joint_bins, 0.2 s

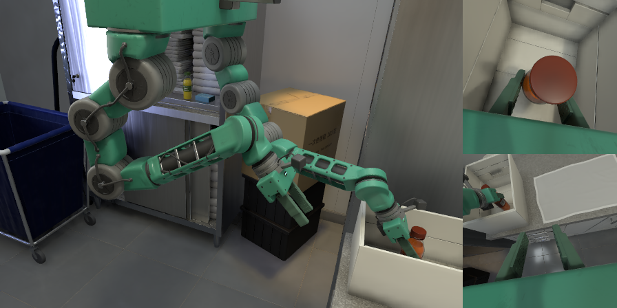R joints -8 -52 45 128 147 93 -21, 398 -204 274, 69 0 -72, 0 -100 0, 46. L joints -23 32 0 61 144 67 10, 690 9 95, 65 0 -76, 1 -100 0, 54. Torso joints 478. Base. Camera 452 -875 729, -31 85 -43, 93 36 4

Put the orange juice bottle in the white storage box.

128 128 128 128 128 128 128 113 128 130 128 126 127 129 128 177 128 128 128 128
